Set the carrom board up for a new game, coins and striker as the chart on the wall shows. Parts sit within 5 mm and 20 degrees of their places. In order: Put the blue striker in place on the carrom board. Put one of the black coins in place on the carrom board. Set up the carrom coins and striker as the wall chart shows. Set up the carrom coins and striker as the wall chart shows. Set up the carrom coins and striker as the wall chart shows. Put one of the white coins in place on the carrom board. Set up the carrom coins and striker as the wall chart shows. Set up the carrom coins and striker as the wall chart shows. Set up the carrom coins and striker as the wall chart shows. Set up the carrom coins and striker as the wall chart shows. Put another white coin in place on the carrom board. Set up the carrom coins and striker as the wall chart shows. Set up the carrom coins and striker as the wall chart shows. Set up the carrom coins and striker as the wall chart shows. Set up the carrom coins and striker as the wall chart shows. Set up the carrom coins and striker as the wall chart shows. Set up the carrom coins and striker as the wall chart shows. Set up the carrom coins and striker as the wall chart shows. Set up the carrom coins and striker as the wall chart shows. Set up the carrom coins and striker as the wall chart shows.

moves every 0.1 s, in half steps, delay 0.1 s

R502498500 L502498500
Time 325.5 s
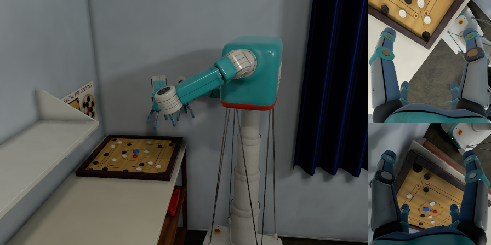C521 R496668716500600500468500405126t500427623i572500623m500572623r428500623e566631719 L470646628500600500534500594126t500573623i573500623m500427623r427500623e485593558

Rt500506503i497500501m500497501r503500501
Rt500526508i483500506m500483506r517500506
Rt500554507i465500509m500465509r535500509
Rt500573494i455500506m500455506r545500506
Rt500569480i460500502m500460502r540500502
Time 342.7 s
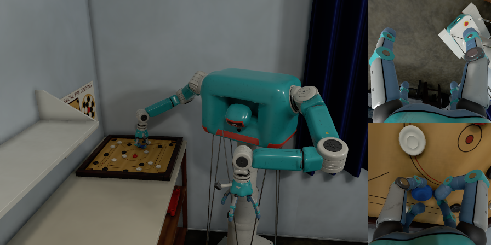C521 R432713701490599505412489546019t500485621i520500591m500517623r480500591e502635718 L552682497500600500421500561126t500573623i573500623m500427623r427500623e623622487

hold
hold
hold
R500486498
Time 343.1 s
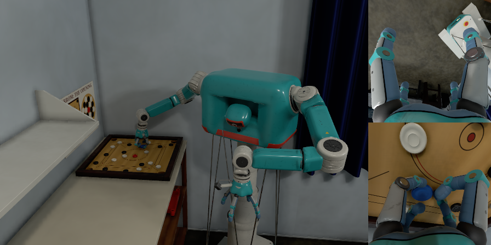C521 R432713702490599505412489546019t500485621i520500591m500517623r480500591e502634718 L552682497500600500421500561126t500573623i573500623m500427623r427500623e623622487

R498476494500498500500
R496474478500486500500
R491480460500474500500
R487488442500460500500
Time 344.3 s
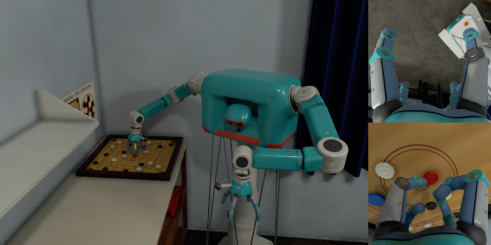C521 R425708674489599498402489486019t500485621i520500591m500517623r480500591e488632713 L552683497500600500421500561126t500573623i573500623m500427623r427500623e623622487

hold
hold
hold
R504504478
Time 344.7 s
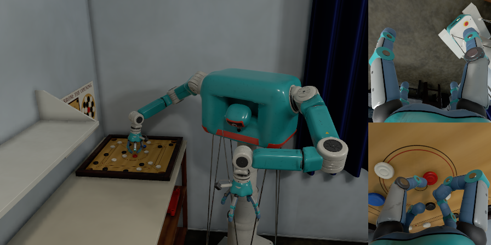C521 R425708674489599498402489485019t500485621i520500591m500517623r480500591e488632713 L552682497500600500421500561126t500573623i573500623m500427623r427500623e623622487

R507512458
R508518466
R504522490
R500514508
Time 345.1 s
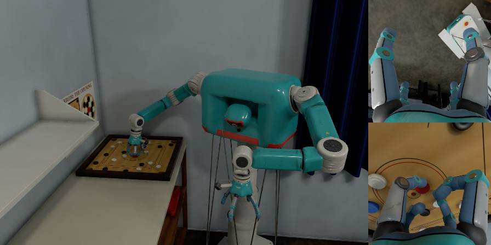C521 R427712668489599498402489485019t500485621i520500591m500517623r480500591e487636711 L552683497500600500421500561126t500573623i573500623m500427623r427500623e623622487

R498504516
R496498522
R496496524
R496496522
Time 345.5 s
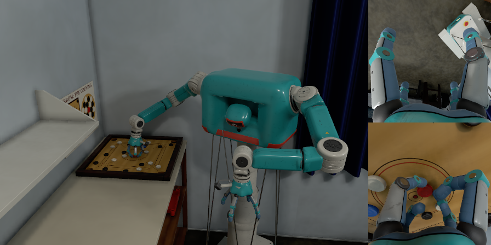C521 R426713672489599498402489485019t500485621i520500591m500517623r480500591e488635712 L552683497500600500421500561126t500573623i573500623m500427623r427500623e623622487

R498498518
hold
hold
hold
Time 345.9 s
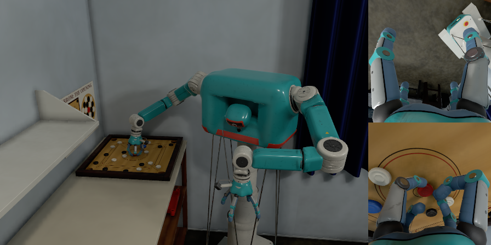C521 R426713674489599498402489485019t500485621i520500591m500517623r480500591e488635712 L552682497500600500421500561126t500573623i573500623m500427623r427500623e623622487

hold
hold
hold
hold
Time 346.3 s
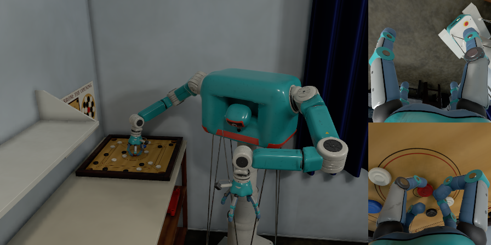C521 R426713674489599498402489485019t500485621i520500591m500517623r480500591e488635712 L552682497500600500421500561126t500573623i573500623m500427623r427500623e623622487

R500500508
R500500514
R500498514
R500498510
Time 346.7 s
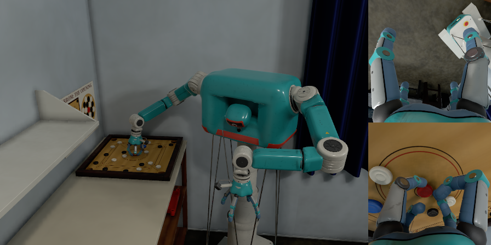C521 R426713676489599498402489485019t500485621i520500591m500517623r480500591e489634713 L552682497500600500421500561126t500573623i573500623m500427623r427500623e623622487

hold
hold
Rt500501499
Rt500500499
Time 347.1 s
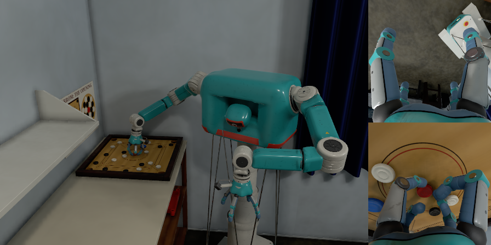C521 R426713677489599498402489485019t500485621i520500591m500517623r480500591e489634713 L552682497500600500421500561126t500573623i573500623m500427623r427500623e623622487

hold
R500494500
R500484498t500500501
R498474494500502500500
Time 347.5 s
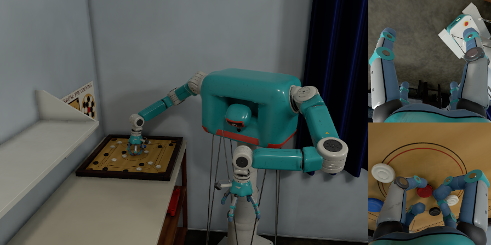C521 R426713677489599498402489485019t500485620i520500591m500517623r480500591e489634713 L552682497500600500421500561126t500573623i573500623m500427623r427500623e623622487

R482474476500508500500
R461480455500516500500
R441490433500524500500
R429494417500530500500
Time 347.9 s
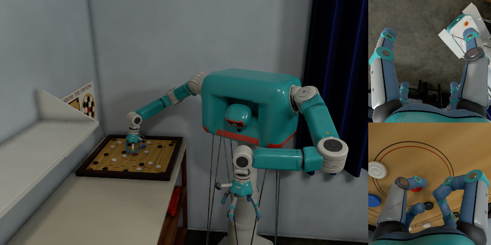C521 R420709670489599499401489494019t500485621i520500591m500517623r480500591e481636707 L552682497500600500421500561126t500573623i573500623m500427623r427500623e623622487

R425496413498530500500
R425496413492530500500
R425498415478532504500
R427496417466532508500
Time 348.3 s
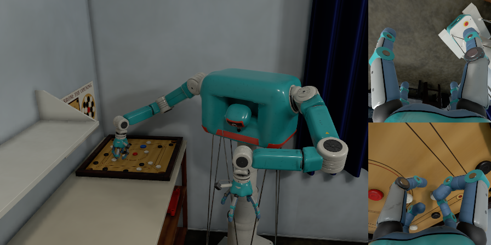C521 R405708653489599499402489514019t500485621i520500591m500517623r480500591e470641693 L552683497500600500421500561126t500573623i573500623m500427623r427500623e623622487

R441498433458526511500
R453498449458518513500
R476498472472510510500
R492496492
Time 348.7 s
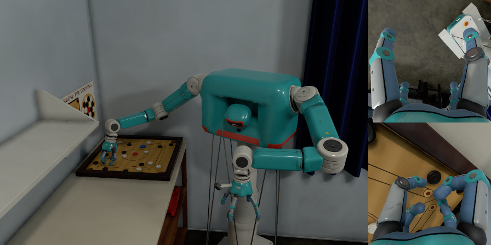C521 R391708637479594472408490537019t500485621i520500591m500517623r480500591e467648681 L552683497500600500421500561126t500573623i573500623m500427623r427500623e623622487

hold
hold
R496506480498500502500
R491516462496500502500
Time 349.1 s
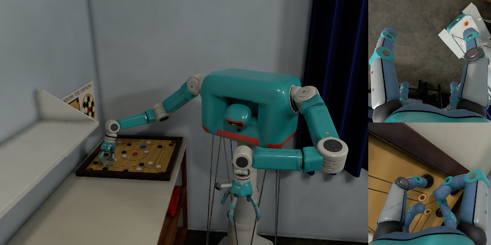C521 R390708636478593471408490538019t500485621i520500591m500517623r480500591e467648682 L552683497500600500421500561126t500573623i573500623m500427623r427500623e623622487

R494522470
R498522492498502500500
R504514510498506500500
R508504522500512500500
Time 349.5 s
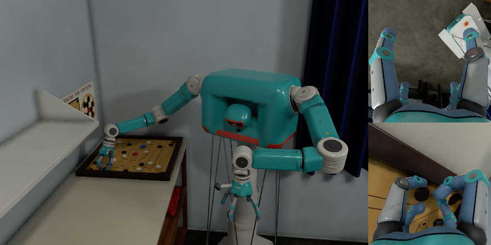C521 R389713631477592469408490539019t500485621i520500591m500517623r480500591e466651677 L552683497500600500421500561126t500573623i573500623m500427623r427500623e623622487

R512498532502524500500t500500499
R517498538506534498500t500502496
R523498544514542492500t500502497
R529496546520544486500t500500499
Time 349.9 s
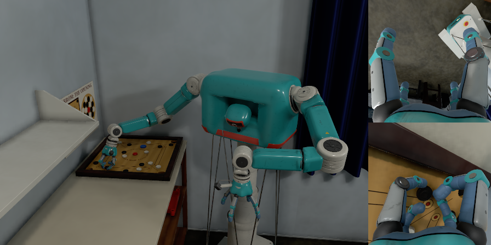C521 R391714637473593475416490553018t500486620i520500591m500517623r480500591e470652681 L552683497500600500421500561126t500573623i573500623m500427623r427500623e623622487

R539496547520542484500t500500501
R549498553518540484500t500501500
R561498557514532484500
R569496557512522486500
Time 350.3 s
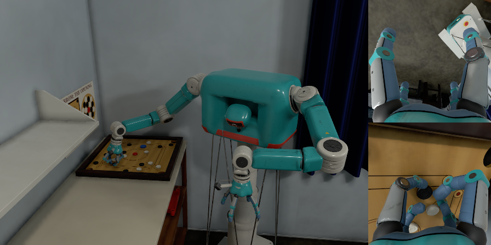C521 R401714650480598498437489577017t500487619i520500591m500517623r480500591e475652687 L552683497500600500421500561126t500573623i573500623m500427623r427500623e623622487

R573498555512506486500
R573498555512492486500e535482552
R567498551508480488500t500499500
R559498547506474492500t500499501
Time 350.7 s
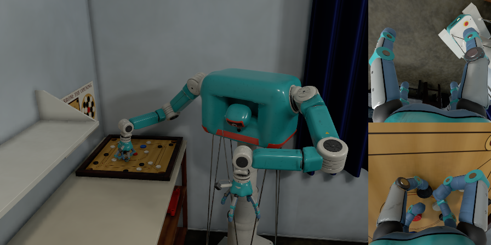C521 R415713660489599506439489578016t500488618i520500591m500517623r480500591e481650695 L552682497500600500421500561126t500573623i573500623m500427623r427500623e623622487

R547498541504472496500
R536498532500474498500t500499501
R522498522500482500500t500499501
R514498516500488500500t500499501
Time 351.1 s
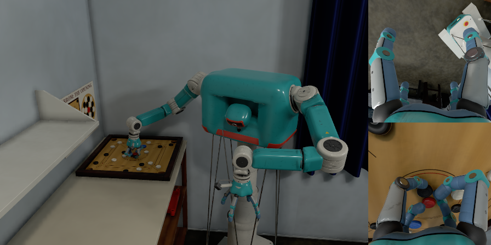C521 R426713669492599507424489565017t500487619i520500591m500517623r480500591e489646705 L552683497500600500421500561126t500573623i573500623m500427623r427500623e623622487

Rt500499501
Rt500499501
hold
hold
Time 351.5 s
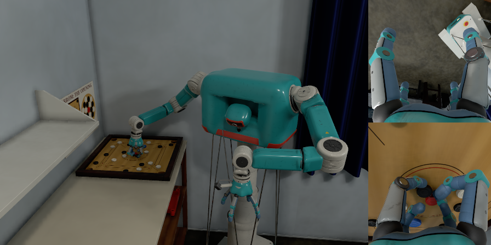C521 R427713671491599506421489561019t500485621i520500591m500517623r480500591e490644707 L552683497500600500421500561126t500573623i573500623m500427623r427500623e623622487

R500486500
R502474502500502500500
R516474516500514500500
R536482534500528500500
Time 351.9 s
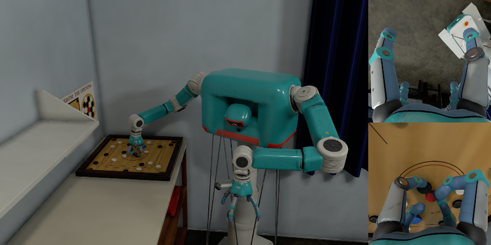C521 R429710672492599507424489564019t500485621i520500591m500517623r480500591e492643708 L552683497500600500421500561126t500573623i573500623m500427623r427500623e623622487

R555490551500540500500
R565494561500548500500
R559498555500544500500
R545498543500534500500
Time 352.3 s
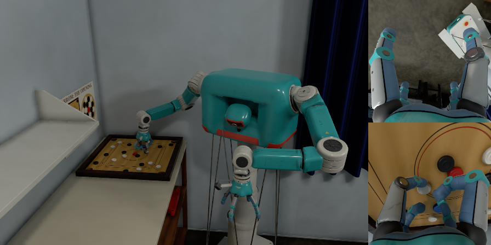C521 R440708682494599509445489583019t500485621i520500591m500517623r480500591e502643713 L552682497500600500421500561126t500573623i573500623m500427623r427500623e623622487

R524498526500520500500
hold
hold
hold
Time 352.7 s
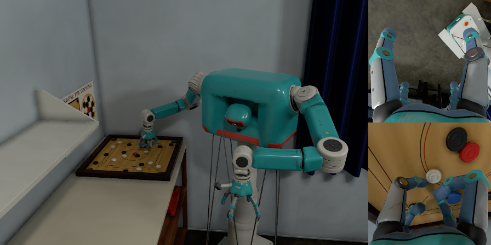C521 R444708687495599509456489589019t500485621i520500591m500517623r480500591e510643714 L552682497500600500421500561126t500573623i573500623m500427623r427500623e623622487

hold
hold
Re508516490
Re518538474
Re522550464
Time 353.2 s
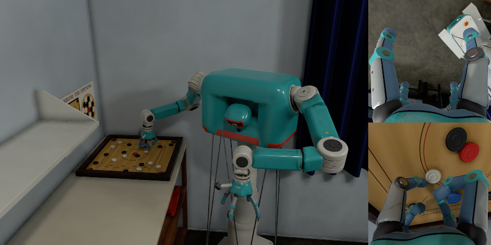C521 R444708687495599509455489589019t500485621i520500591m500517623r480500591e510644714 L552682497500600500421500561126t500573623i573500623m500427623r427500623e623622487

Re519548460
Re512532472
hold
hold
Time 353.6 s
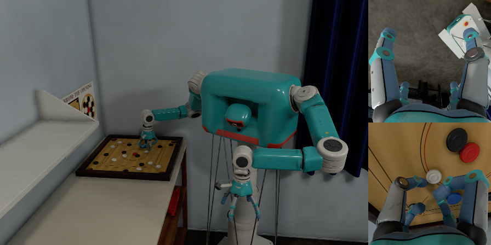C521 R444708687495599510455489589019t500485621i520500591m500517623r480500591e514653706 L552683497500600500421500561126t500573623i573500623m500427623r427500623e623622487

hold
R508504502
R512512506
R510520504
R502522502
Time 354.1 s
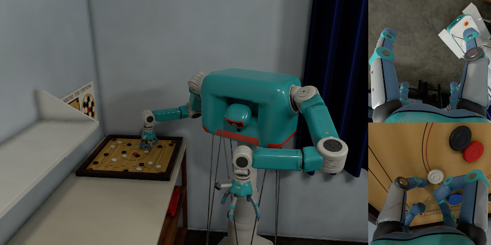C521 R445710687495599510455489589019t500485621i520500591m500517623r480500591e516653706 L552682497500600500421500561126t500573623i573500623m500427623r427500623e623622487

R490514496
R478504488
R466498482
R460496481
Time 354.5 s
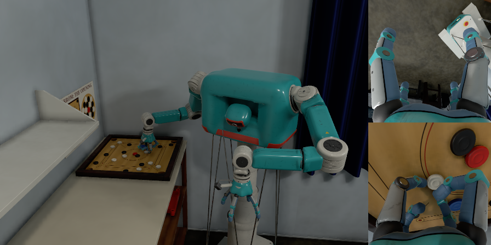C521 R443713686495599510455489589019t500485621i520500591m500517623r480500591e514655705 L552682497500600500421500561126t500573623i573500623m500427623r427500623e623622487

R464496482
R476498486
R488498494
hold
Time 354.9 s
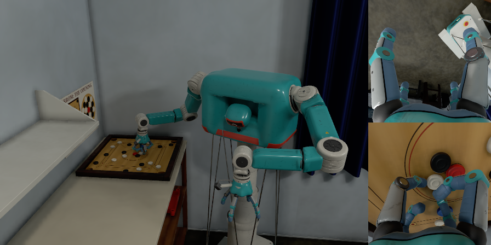C521 R436713682495599510455489589019t500485621i520500591m500517623r480500591e506656702 L552682497500600500421500561126t500573623i573500623m500427623r427500623e623622487

hold
hold
R504486500
R508476504
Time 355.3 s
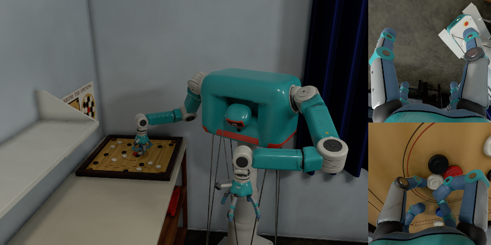C521 R435713682495599510455489589019t500485621i520500591m500517623r480500591e506656701 L552682497500600500421500561126t500573623i573500623m500427623r427500623e623622487

R522474520500496500500
R541480537500490500500
R563488553500484500500
R575496563500482500500
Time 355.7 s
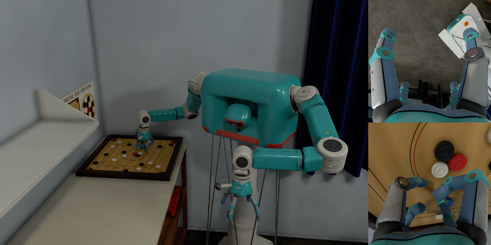C521 R440709686495599510452489587019t500485621i520500591m500517623r480500591e511654705 L552683497500600500421500561126t500573623i573500623m500427623r427500623e623622487

R579498567500482500500
R577498567500482500500
R567498559500484500500
R551500545500488500500
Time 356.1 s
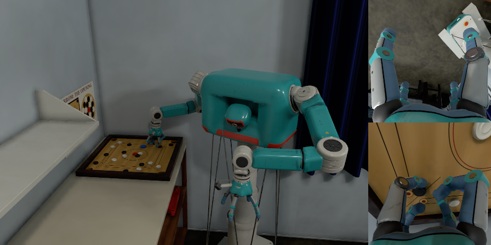C521 R456708700493599509441489580019t500485621i520500591m500517623r480500591e529646713 L552682497500600500421500561126t500573623i573500623m500427623r427500623e623622487

R528498524
R508498508
hold
hold
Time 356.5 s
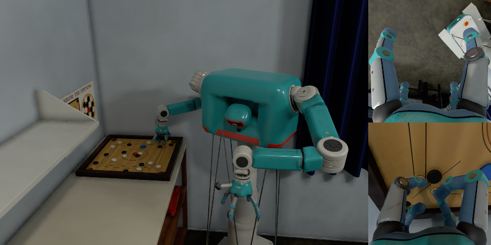C521 R463708706492599508437489577019t500485621i520500591m500517623r480500591e537641714 L552682497500600500421500561126t500573623i573500623m500427623r427500623e623622487

R504506506
R508512508
R506520506
R502522502
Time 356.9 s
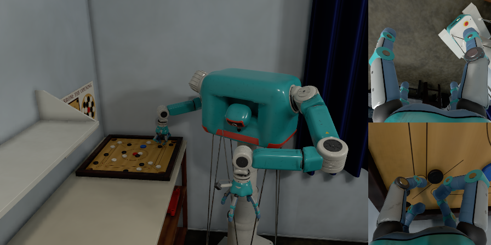C521 R464710707493599508437489577019t500485621i520500591m500517623r480500591e537642714 L552682497500600500421500561126t500573623i573500623m500427623r427500623e623622487

R494514494500502500500
R482504484500506500500
R468498474500514500500
R458498467500524500500
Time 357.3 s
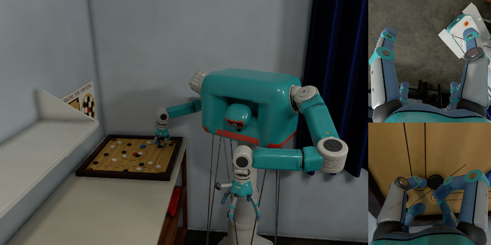C521 R463713706493599509438489578019t500485621i520500591m500517623r480500591e536644713 L552682497500600500421500561126t500573623i573500623m500427623r427500623e623622487

R441498459500532500500
R427496455500538500500
R419496457500534500500
R420496465500522500500
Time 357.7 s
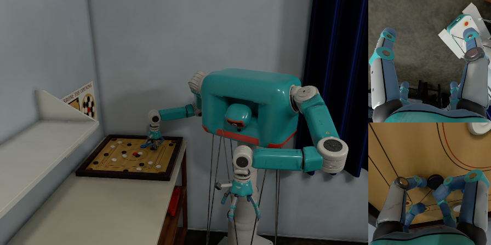C521 R448713696495599510460489591019t500485621i520500591m500517623r480500591e518654706 L552682497500600500421500561126t500573623i573500623m500427623r427500623e623622487

R430498473500500500500e428506485
R446498483500480500500
R464498488500466500500
R476498492500460500500
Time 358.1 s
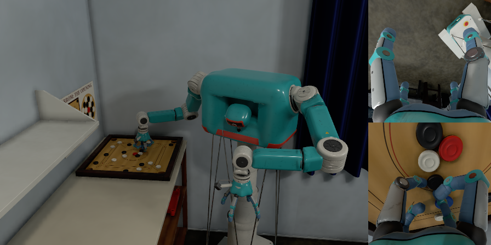C521 R435713691496599510460489591019t500485621i520500591m500517623r480500591e507655704 L552683497500600500421500561126t500573623i573500623m500427623r427500623e623622487

R484498496500456500500
R488496498498456500500
R490498498500458500500
R492498498500464502500
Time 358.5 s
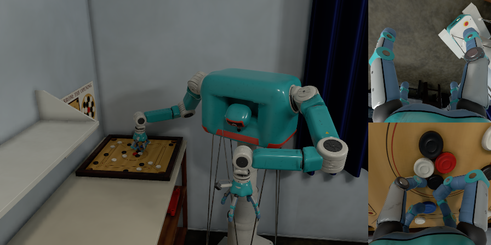C521 R431713690493599508431490571019t500485621i520500591m500517623r480500591e503651706 L552682497500600500421500561126t500573623i573500623m500427623r427500623e623622487

R496498500500478502500
R500498500
hold
hold
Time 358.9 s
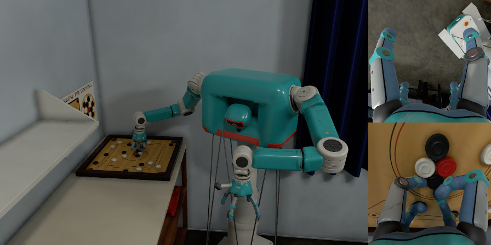C521 R430713690491599507422489561019t500485621i520500591m500517623r480500591e502650707 L552682497500600500421500561126t500573623i573500623m500427623r427500623e623622487

R502486502
R498474502500502500500
R478474498498516500500
R456480495496532502500
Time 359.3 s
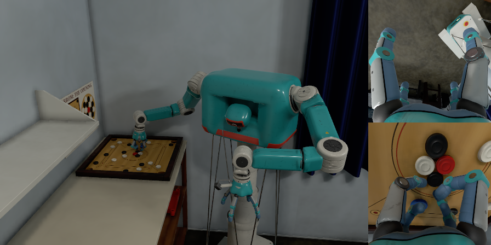C521 R429710690491599507423489563019t500485621i520500591m500517623r480500591e501649707 L552682497500600500421500561126t500573623i573500623m500427623r427500623e623622487

R432488491492546508500
R420494489490556512500
R426496489490552514500
R444498491492540514500
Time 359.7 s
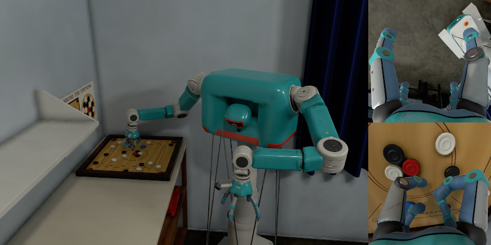C521 R416708688488599505446489583019t500485621i520500591m500517623r480500591e493652701 L552682497500600500421500561126t500573623i573500623m500427623r427500623e623622487

R468498496496524510500
hold
hold
hold
